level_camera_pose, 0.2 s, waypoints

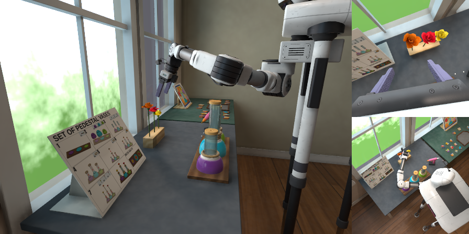R -72 153 1071, -36 92 18, 37 -4 93, 88. Base. Camera 1255, 0 26 97, 100 0 0
R482538518464592518537496593088 B500500500

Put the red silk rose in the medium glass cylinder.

R478544526474595514500486599088
